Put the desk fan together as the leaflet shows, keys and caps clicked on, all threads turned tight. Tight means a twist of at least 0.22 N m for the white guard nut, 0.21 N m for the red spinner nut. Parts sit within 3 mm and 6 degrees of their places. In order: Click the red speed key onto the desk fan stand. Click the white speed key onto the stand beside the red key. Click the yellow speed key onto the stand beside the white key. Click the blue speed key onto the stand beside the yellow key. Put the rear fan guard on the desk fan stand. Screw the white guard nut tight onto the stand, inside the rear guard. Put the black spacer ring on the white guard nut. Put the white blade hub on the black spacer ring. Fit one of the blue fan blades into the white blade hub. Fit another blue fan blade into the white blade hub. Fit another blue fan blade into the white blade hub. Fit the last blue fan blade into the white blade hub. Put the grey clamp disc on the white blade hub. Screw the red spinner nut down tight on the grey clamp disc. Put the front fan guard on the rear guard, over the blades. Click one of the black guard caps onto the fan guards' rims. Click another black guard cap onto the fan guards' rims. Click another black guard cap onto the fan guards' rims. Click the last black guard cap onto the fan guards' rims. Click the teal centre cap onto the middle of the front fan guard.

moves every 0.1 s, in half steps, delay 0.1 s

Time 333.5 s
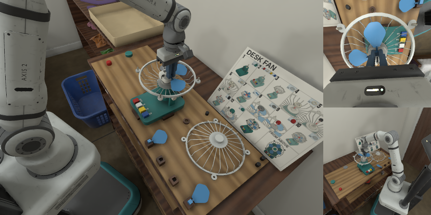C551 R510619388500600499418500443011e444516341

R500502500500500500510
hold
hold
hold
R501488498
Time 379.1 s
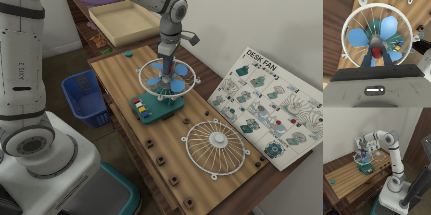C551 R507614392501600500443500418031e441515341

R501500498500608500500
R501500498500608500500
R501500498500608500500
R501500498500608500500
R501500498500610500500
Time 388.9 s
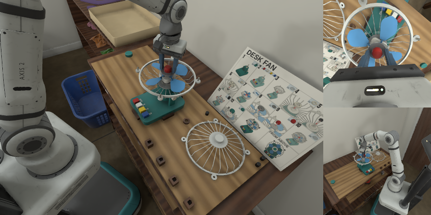C551 R507615392501600499405501530043e441516341

R501500498500392500500
R498498499499392502500
R498498499499392502500
R500500500500392500500
R500500500500392500500
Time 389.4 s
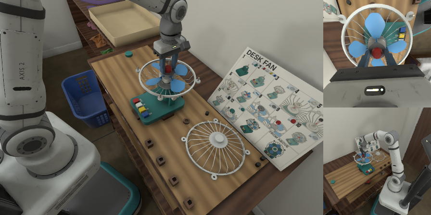C551 R507615392501600499432500427043e441516341

R500500500500392500500
R500500500500392500500
R500500500500392500500
R500498500499390502500
R500498500499390502500
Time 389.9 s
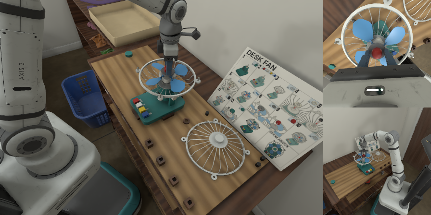C551 R507615392501600499528499404043e441516341

R500500500500392500500
R500500500500392500500
R500500500500392500500
R500500500500392500500
R500500500500392500500
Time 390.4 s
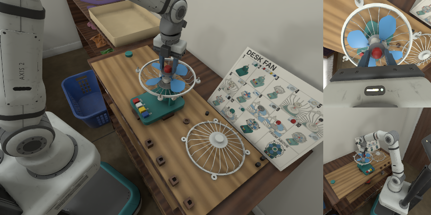C551 R508615392501600499594499465043e441516341

R500498500500392500500
R500498500500392500500
R500500500500392500500
R498500499500392500500
R500500500500392500500
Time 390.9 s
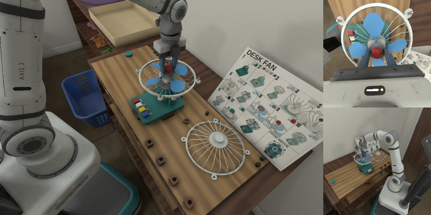C551 R507615392501600499572500570043e441515341

R500500500500392500500
R500500500500392500500
R500498500500392500500
R500498500500400500500
R500500500500436500500
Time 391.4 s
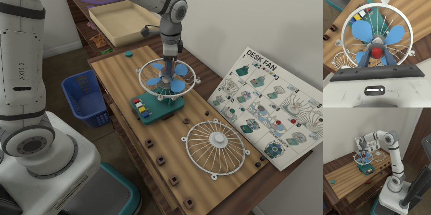C551 R507615392501600499488501599043e441516341

hold
hold
R500500500500500500494
hold
hold
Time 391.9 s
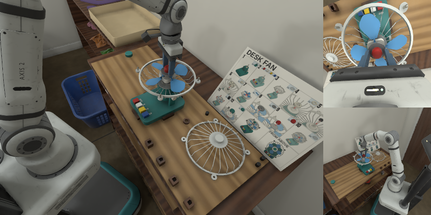C551 R508615392501600499460501592043e441516341

R498498499500502500494
hold
R501500498500500500494
hold
hold
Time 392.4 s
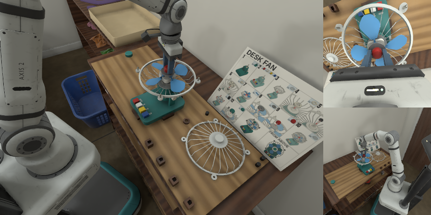C551 R507614392501600499461501592031e441515341

R500500500500508500500
R500500500500546500494
R500500500500586500500
R501500498500604500500
R501500498500608500500
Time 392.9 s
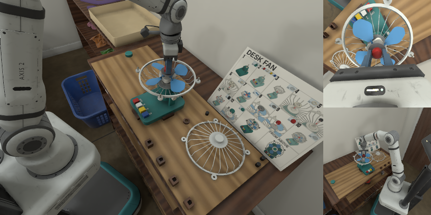C551 R507614392501600499504501600031e441515341

R501500498500608500500
R501500498500608500500
R501500498500608500500
R501500498500610500500
R501500498500610500500
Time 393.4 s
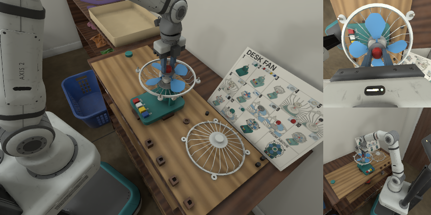C551 R507615392500600499592500539031e441516341

R501500498500608500500
R501500498500608500500
R501500498498608499500
R501500498498608499500
R501500498500608500500
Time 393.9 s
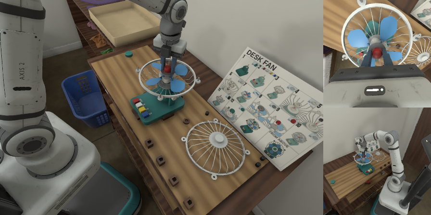C551 R507615392500600499581499442031e441516341

R501502498500608500500
R500502500500608500500
R500502500500610500500
R500502500498610499500
R500502500498608499500
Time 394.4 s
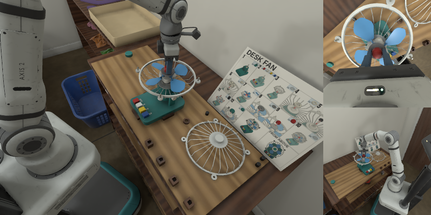C551 R508615392500600500502500400031e441516341

R500502500500608500500
R500502500500608500500
R500502500500608500500
R500502500500608500500
R500502500500608500500
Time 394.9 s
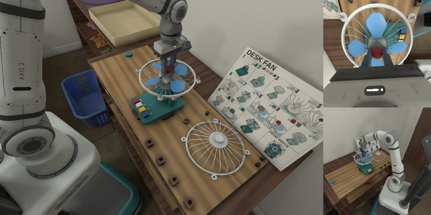C551 R507615392501600499415500447031e441516341

R500502500500608500500
R500502500500610500500
R500502500500610500500
R500502500500600500500
R500502500500562500500
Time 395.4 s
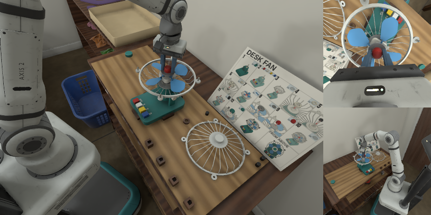C551 R507615392501600500415501552031e441516341

R500502500500522500500
hold
hold
R500502500500500500513
hold
hold
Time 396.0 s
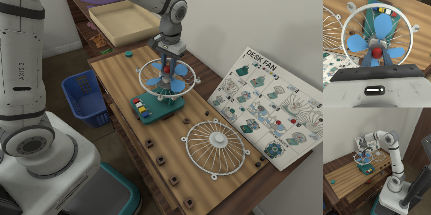C551 R507615392501600500421501561031e441516341

hold
hold
R500498500
R500498500500492500500
R500500500500454500500
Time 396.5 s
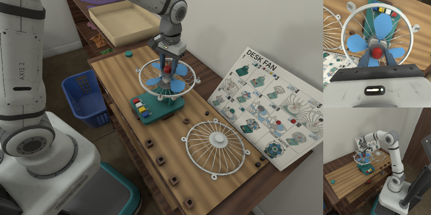C551 R507615392501600500420501560044e441516341

R500500500500412500500
R500500500500394500500
R500498500500392500500
R500498500500392500500
R500500500500392500500
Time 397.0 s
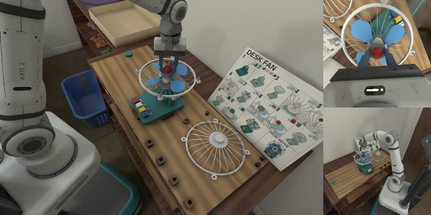C551 R507615392501600499402501480044e441516341

R500500500500392500500
R500500500500392500500
R500500500500392500500
R500500500500392500500
R500500500499392502500
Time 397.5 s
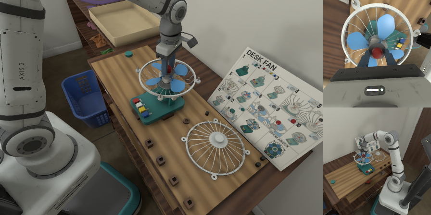C551 R507615392501600500467500406044e441516341

R500500500499392502500
R500500500500392500500
R498498499500392500500
R500498497500392500500
R500500500500392500500
